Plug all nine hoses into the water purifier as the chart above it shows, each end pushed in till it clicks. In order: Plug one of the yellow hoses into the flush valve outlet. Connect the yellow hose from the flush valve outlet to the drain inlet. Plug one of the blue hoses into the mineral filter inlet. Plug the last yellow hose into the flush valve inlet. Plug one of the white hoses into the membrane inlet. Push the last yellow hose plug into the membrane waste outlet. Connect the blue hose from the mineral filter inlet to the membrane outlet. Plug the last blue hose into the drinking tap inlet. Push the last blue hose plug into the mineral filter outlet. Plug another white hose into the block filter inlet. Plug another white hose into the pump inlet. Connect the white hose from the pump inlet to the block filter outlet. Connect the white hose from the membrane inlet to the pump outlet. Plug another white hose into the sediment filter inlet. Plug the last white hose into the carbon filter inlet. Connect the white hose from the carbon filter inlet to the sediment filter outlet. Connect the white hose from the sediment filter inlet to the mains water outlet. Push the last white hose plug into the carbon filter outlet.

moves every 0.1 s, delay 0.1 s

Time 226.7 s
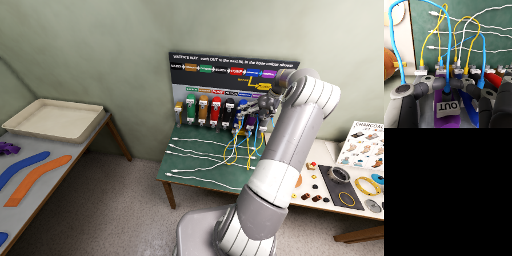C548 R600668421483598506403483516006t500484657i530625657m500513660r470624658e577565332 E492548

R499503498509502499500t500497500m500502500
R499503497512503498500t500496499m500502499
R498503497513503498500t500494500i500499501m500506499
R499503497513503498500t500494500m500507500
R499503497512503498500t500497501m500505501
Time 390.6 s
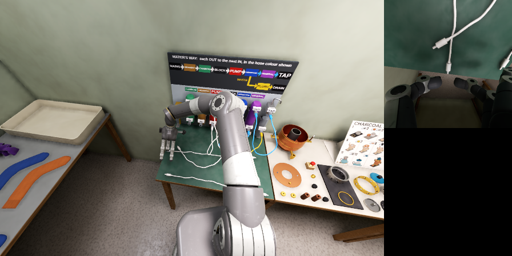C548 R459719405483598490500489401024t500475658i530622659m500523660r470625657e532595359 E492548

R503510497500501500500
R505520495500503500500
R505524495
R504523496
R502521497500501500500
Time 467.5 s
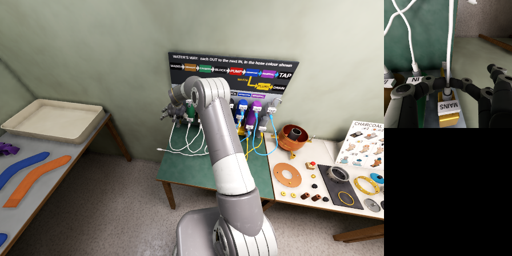C548 R472691445489594532403483517003t500485656i530596675m500512659r470603673e514573348 E492548

R510496515t500506498m500487494r500494503
R505497505m500486494r500496502
R501498499r500497501
R500499497r500497501
R500499497t500504498m500489495r500497501
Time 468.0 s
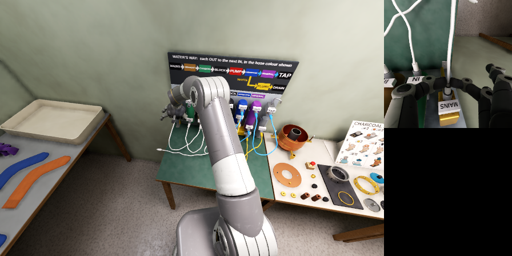C548 R472691443489593534403483516003t500486657i530595676m500512660r470598675e513571345 E492548

R499499497m500491496r500497501
R499500497499500500500t500502499m500493497
Ri500501500m500494497r500501500
R498500497t500501500i500505498m500495498r500506497
Ri500509496m500496498r500509495
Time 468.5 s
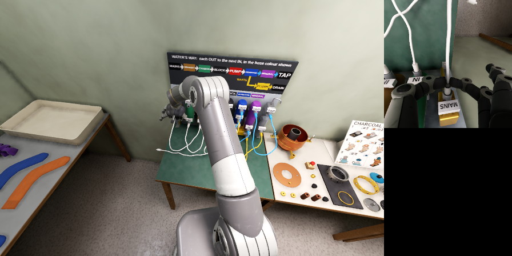C548 R471691443489594533403483516003t500485657i530595676m500512661r470595676e512571345 E492548

R499500498i500512494m500497498r500511494
R500500498t500501499i500512493r500512493
Ri500510493m500497499r500511494
R500500498i500508494r500509494
R501500498t500500499i500506495m500499499r500506496
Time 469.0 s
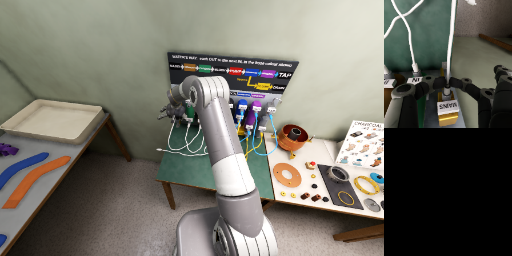C548 R471691443489594533403483516004t500484658i530610668m500512661r470611668e513571345 E492548

Rt500497500i500507495m500504499r500506495
Rt500493500i500508494m500509499r500508493
R500500500t500492500i500507495m500510499r500508493
Ri500506495
Rt500496500m500504500
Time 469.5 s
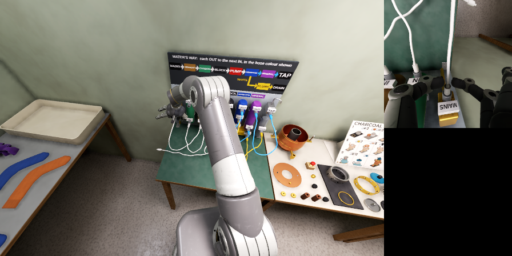C548 R471691443489594533403483516016t500479658i530621660m500519660r470622659e513571345 E492548

hold
hold
R499494496
R498483490499498499500
R492475486497494497500
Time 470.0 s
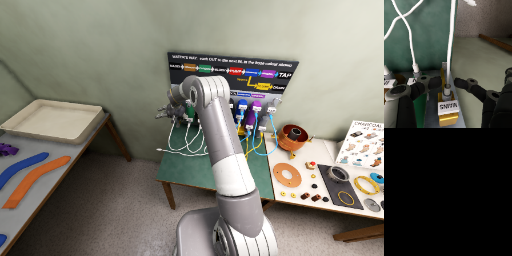C548 R471690442489594533403483516024t500475658i530625657m500522660r470624657e513570344 E492548

R482476486494489495500
R475481487493485494500
R474487487493484493500
R478494484494484492500
R483504482497483492500
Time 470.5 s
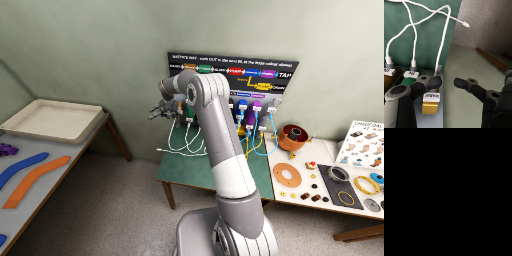C548 R462679434492597522400492496024t500475658i530625657m500522660r470624657e510567342 E492548

R485510481498483493500
R486511481498483493500
R485510481499483493500
R485511481499484492500
R485511481498483492500
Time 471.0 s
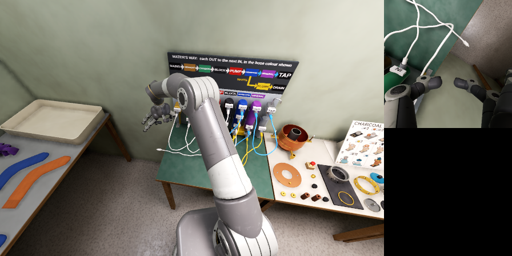C548 R453683424500599517407506464024t500475658i530625657m500523660r470624657e504569341 E492548

R486512481498483493500
R486511481499483493500
R486510481499483492500
R486513481499484492500
R487517482498484492500
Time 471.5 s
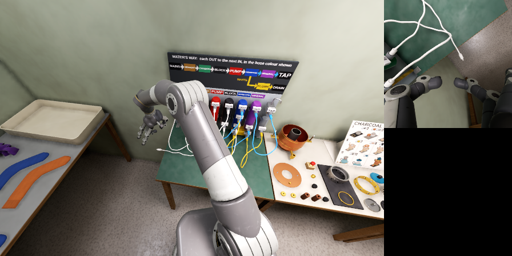C548 R445689414509598516425517436024t500475658i530625657m500523660r470624657e495571339 E492548

R490528485498484492500
R493541490499485491500
R495552493500485491500
R496554494500485491500
R498545494500488492500
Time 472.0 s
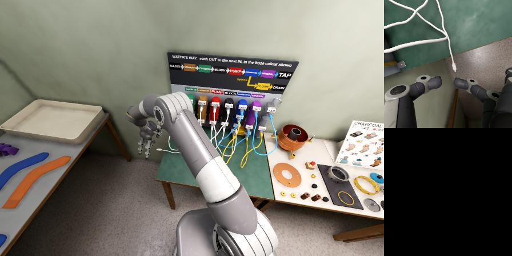C548 R441708406520596517452525416024t500475658i530625657m500523660r470624657e485583339 E492548

R498532495500491495500
R498518498501494497500
R500508500
R500503499
R500501499500500500500
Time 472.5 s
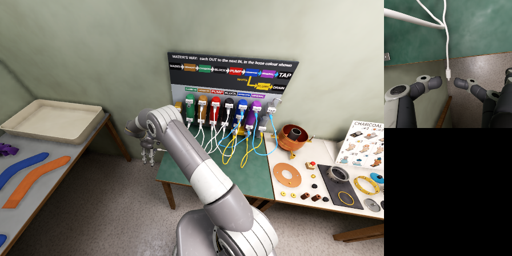C548 R440723405527594521467530410024t500475658i530625657m500523660r470624657e477595339 E492548

hold
hold
hold
R502507502500499500500
R503515504
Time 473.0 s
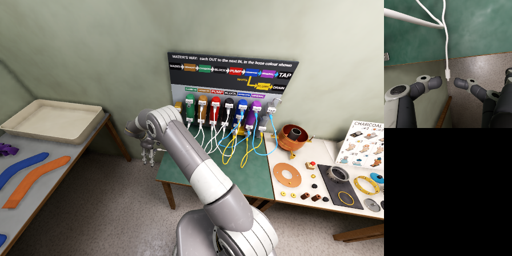C548 R440724405527594521468530410024t500475658i530625656m500523660r470624657e477595339 E492548

R504519504499499499500
R504518504
R504516504500499500500
R504514504
R504511503
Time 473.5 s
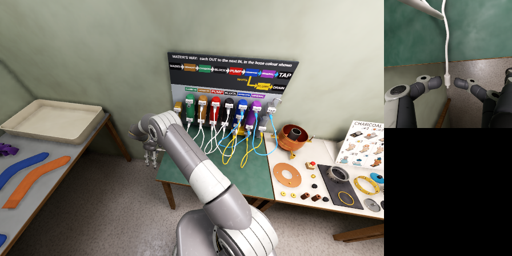C548 R442734407527594521470529409024t500475658i530625657m500523660r470624657e477603341 E492548

R503509502
R501504501
R501502500
hold
hold
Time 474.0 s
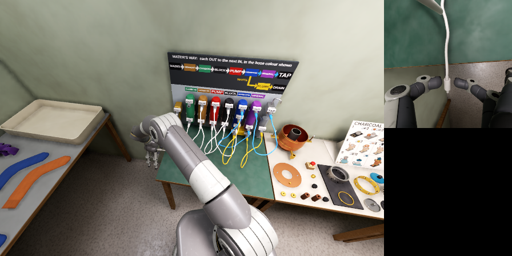C548 R443737407527594521470529409024t500475658i530625657m500523660r470624657e477606342 E492548

hold
R500500501t500507500m500495500
R500501501
Rm500495500
Rt500504500m500495500
R500500500m500495500
Rt500501498i500499501m500495497r500499501
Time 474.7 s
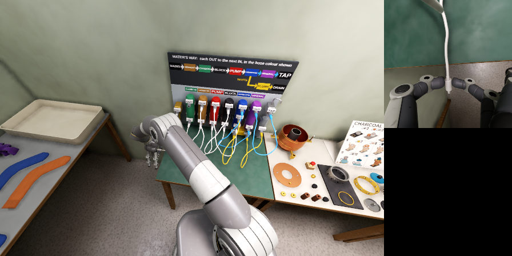C548 R443737408527594521470529409012t500482658i530625657m500517660r470624657e477606342 E492548

R500496498t500509493i500494505m500483489r500496504
R499492497t500516489i500493506m500474481r500493506
R499487495t500517488i500492506m500473481r500492506
R499485494t500518489i500492506m500472482r500492506
R499486495i500492506r500492506
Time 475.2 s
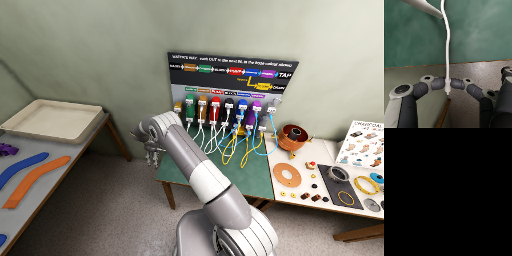C548 R443734406527594521470529409007t500483656i530618662m500514658r470618662e477603341 E492548

R499490496i500492505r500492505
R500495498i500492505r500492505
Rt500518489i500492505r500492505
Ri500492505r500492505
R500500500i500492505r500492505
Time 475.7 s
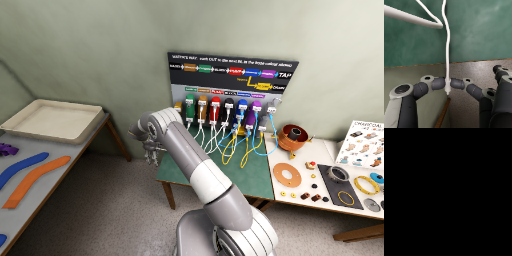C548 R442730405527594521470529409007t500483656i530606670m500514658r470606670e477599340 E492548

Ri500509494r500509494
Ri500518488r500518488
Ri500518488r500518488
Ri500515489r500515489
Ri500510492r500510492
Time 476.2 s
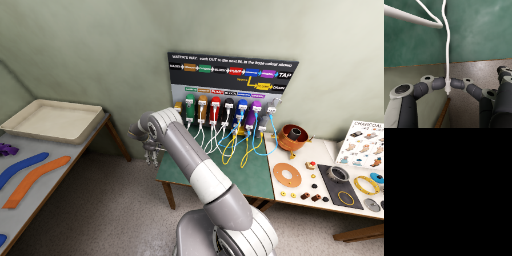C548 R442730405527594521470529409007t500483656i530616664m500514658r470617664e477599341 E492548

hold
hold
hold
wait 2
R499494491497500504500
R498488481495501508500
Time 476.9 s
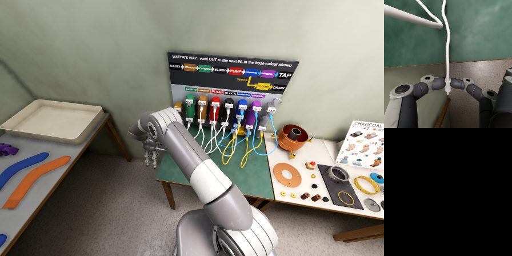C548 R442730404527594521470528409007t500483656i530626656m500514658r470625656e477599340 E492548

R499483474492502511500
R500482467490503513500
R506484462491507514500
R513487456492510514500
R517490454493512513500
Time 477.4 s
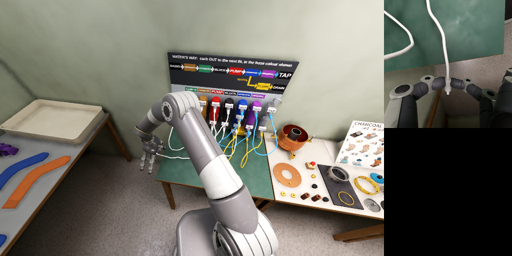C548 R443722387505600506458508409007t500483656i530626656m500514658r470625656e491582343 E492548

R520491455493513511500
R528489463495515509500
R537486473498516507500
R543483479499517506500
R545482482500518504500
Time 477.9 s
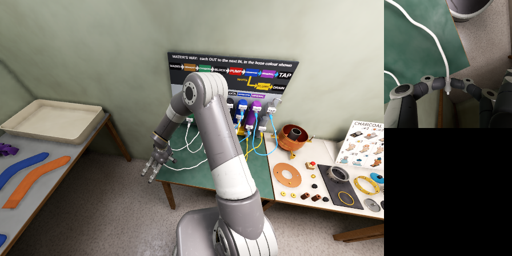C548 R455716368489599501438494422007t500483656i530626656m500514658r470625656e509564339 E492548

R543480486500518503500
R539476492500517502500
R529466503500516501500
R519458513500516500500
R514454518499516500500
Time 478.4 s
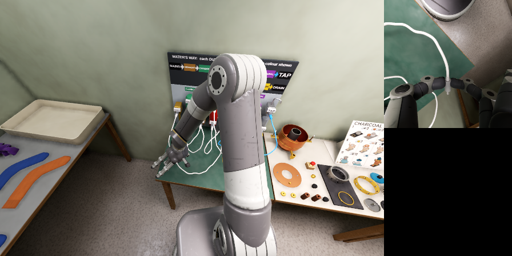C548 R477700364484598507414490449007t500483656i530626656m500514658r470625656e524548327 E492548

R513454520499516500500
R514455523499515500500
R512459527499515500500e505488479
R508467536498515500500
R505475544497514501500
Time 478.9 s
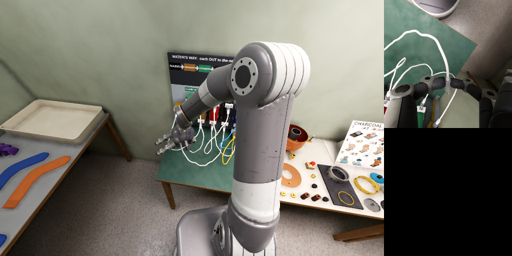C548 R485676377486598511403489477007t500483656i530626656m500514658r470625656e532537312 E492548

R506479548497513501500
R506479548498513501500
R505480548498513501500
R505484548497513501500
R506495550496512502500
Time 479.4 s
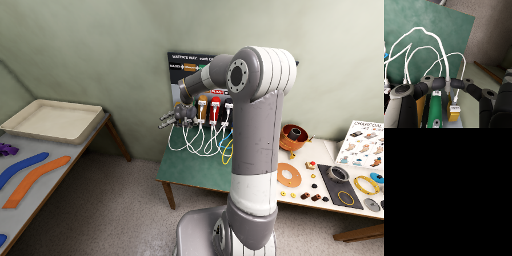C548 R488664403486599509401486503007t500483656i530626656m500514658r470625656e533542320 E492548

R507505551495510503500
R508510552494509503500
R507510550495508502500
R505509537497504502500
R503506523500501501500
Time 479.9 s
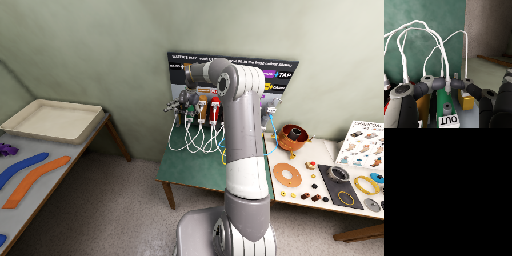C548 R491666427484599501404484521007t500483656i530626656m500514658r470625656e532560340 E492548

R503503512
R501501505
R500500502
R500500501
hold
hold
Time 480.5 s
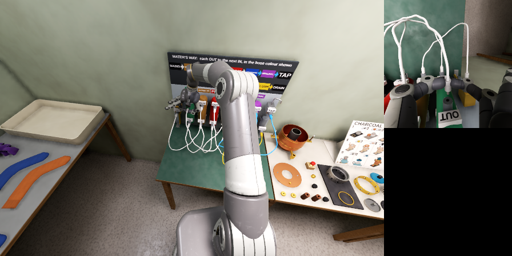C548 R492668434483598501404483522007t500483656i530626656m500514658r470625656e532566345 E492548

R501497503500501500500
R503495507
R503497508
R502500507
R500501505
R500502504
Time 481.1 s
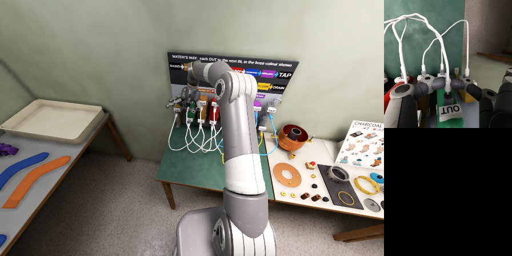C548 R493667437483598501404483523007t500483656i530626656m500514658r470625656e531569346 E492548

R500503503
R500503503
R500501503
R501499502
hold
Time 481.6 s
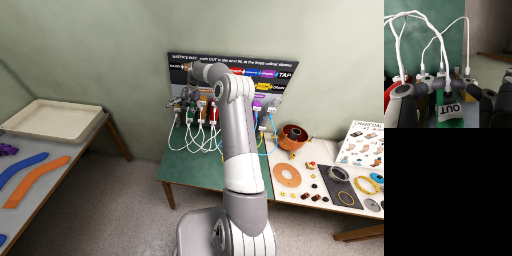C548 R493669439483598501404483523007t500483656i530626656m500514658r470625656e531571348 E492548

hold
R500499502
R501499503
R502499504
R502500505
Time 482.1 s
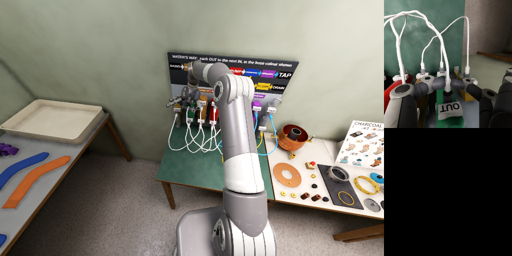C548 R493668440483598501404483523007t500483656i530626656m500514658r470625656e531571348 E492548

R503500506
R504500507
hold
hold
R501500502t500514492m500478487
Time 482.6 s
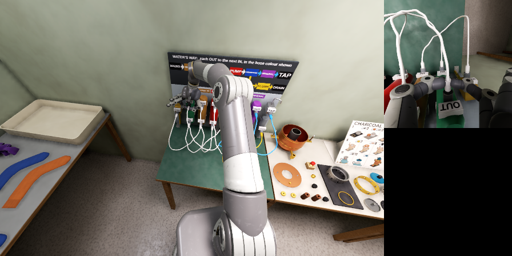C548 R494668441483598501404483523007t500483656i530626656m500514658r470625656e531573350 E492548

R500500500501500500500t500505498m500492497
R499501498506500499500t500499500m500500501r500501500
R499502497511500498500t500498500m500501500
R499501495514500497500t500497499m500502499
R499502494514500497500t500496499m500503499r500500501
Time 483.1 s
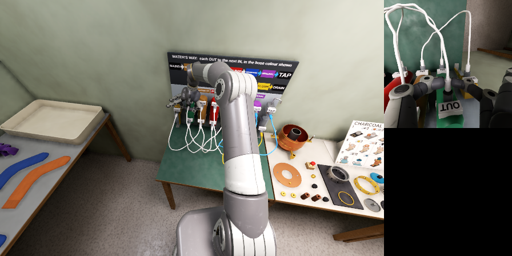C548 R493669440484598507404483522010t500482657i530626656m500515660r470625656e531566345 E492548

R498503494515500497500r500499502
R497502495514499497500r500500501
R499501496508499498500i500499500m500501500
R501500499t500499501m500502501
Rr500499501
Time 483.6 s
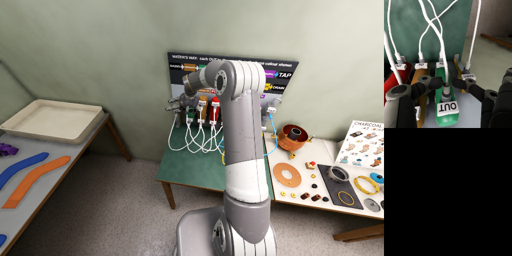C548 R493669439489594533403483516017t500478656i530625657m500519659r470626656e529555336 E492548

Ri500504496
Rt500500501i500503497
Ri500503497
Rt500505500i500504496m500495500
Rt500505500
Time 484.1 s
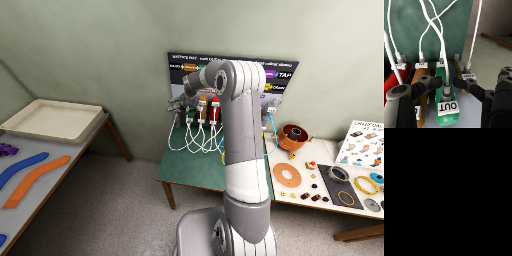C548 R493670439489594533403483516020t500477658i530620661m500520660r470624657e529555336 E492548

Rt500505500
Rt500504500m500495500
Rt500499500m500499500
Rt500503497i500504497m500493496r500499501
Rt500508495i500499500m500486491r500495504
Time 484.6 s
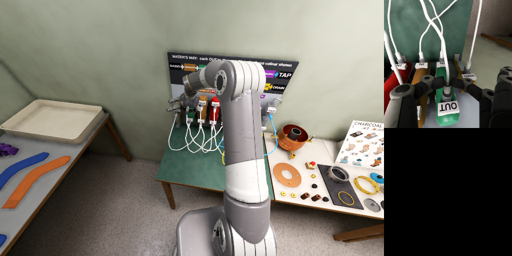C548 R493670439489594533403483516010t500482658i530620661m500514660r470624657e529555336 E492548

Rt500507496i500495504m500488493r500490508
R501499501t500508496i500492506m500488494
R501498503t500508497i500492506r500492506
R502498506i500492506m500488494r500492505
R504498509t500509496i500492505m500486493r500492505
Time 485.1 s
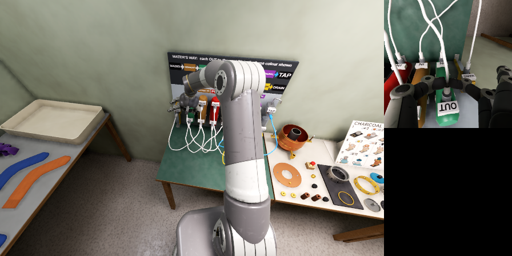C548 R493669439489594532403483516003t500484656i530612667m500511658r470613666e529555336 E492548

R506499512t500510495i500492505m500485492r500492505
R507498514i500495503r500492505
R508498516i500495503m500484492r500492505
R510498516m500485493r500493504
R510498518
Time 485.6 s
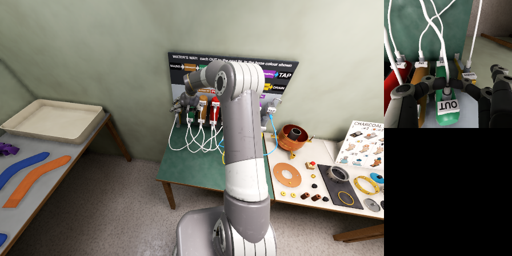C548 R494669441489594532403483516003t500485656i530603673m500511658r470601674e530557338 E492548

Rt500508497m500486494
R509498513i500499500m500487494
R504499505r500499500
R502499500i500498500m500487494
R500499498t500507497i500497501m500488495r500499500
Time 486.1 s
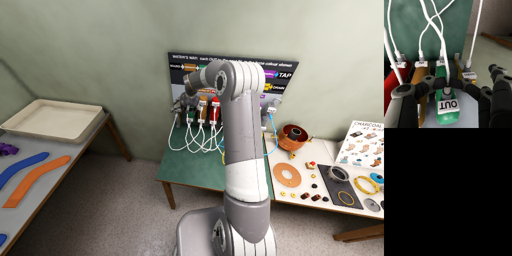C548 R493669440489594533403483516003t500485657i530600674m500511658r470597676e530556337 E492548

R499500497t500506497i500496502m500489495r500498501
R499500497t500505497i500496502m500490496
Rt500504498m500492497r500498501
R499500498t500503498m500494497
Rt500503499i500501500m500495498r500501499
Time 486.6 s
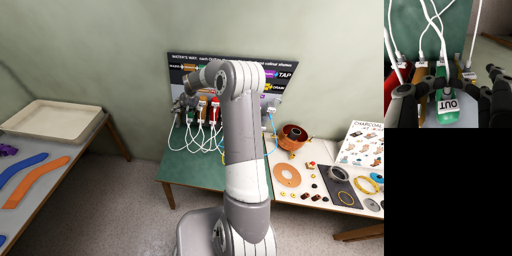C548 R493669439489594533403483516003t500485658i530595676m500511660r470595676e529555335 E492548

Rt500502499i500504498m500496499r500505498
Ri500508496m500497499r500509495
Rt500499500i500509495m500499500r500509495
Rt500490503i500515491m500510503r500514491
R500501498t500479505i500518488m500522505r500516489
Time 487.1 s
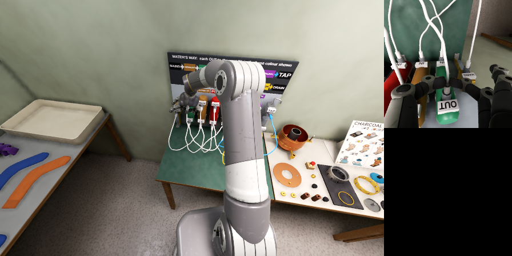C548 R493669439489594533403483516005t500484658i530603672m500512660r470604672e529555336 E492548

Rt500477505i500517487m500525505r500515489
Ri500512490m500518503r500511492
Rt500491501
R501494497t500496501r500504497
R501484491r500503498
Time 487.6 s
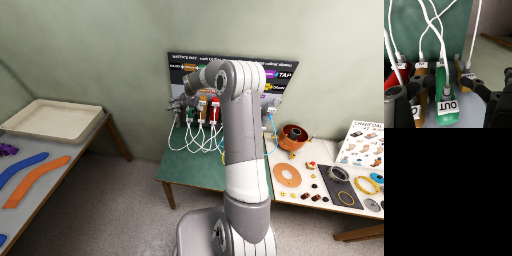C548 R493669439489594533403483516053t500461663i530624657m500538666r470622659e529555336 E492548

R502472484499500500500
R503464478498500498500i500501500
R511466474497500497500
R522475472497500498500
R532484471497500499500
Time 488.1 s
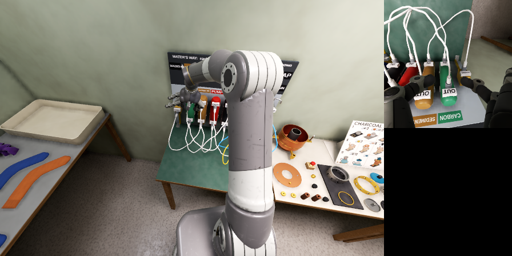C548 R497654428491595531402486517055t500459664i530626656m500538666r470625657e531545325 E492548

R536488471
R537490471
R537490470498500499500
R538490470
R537491471498500499500
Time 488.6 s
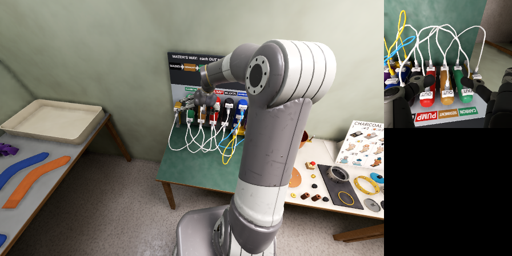C548 R516647412492596528402487517055t500459664i530625657m500538666r470625657e538535308 E492548

R537491471
R537490471498500499500
R537490471
R537491472
R532492476498500499500
